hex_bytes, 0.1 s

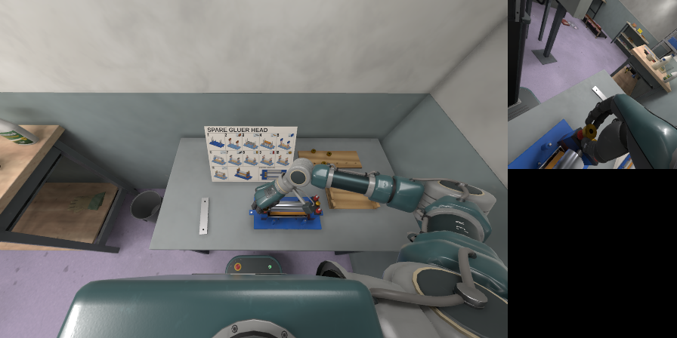R 44 635 198, 0 100 0, -95 0 -32, 20, tips 16 29 124, 24 65 125, 6 65 125, -10 40 66, -21 39 59. Base. Head 0 60. Camera 795, 0 86 50, 100 0 0

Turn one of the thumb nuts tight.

8167F6809800800800FA981D8927B37F47B47E57F37BC7E38008008007FF8017F0800800800800800
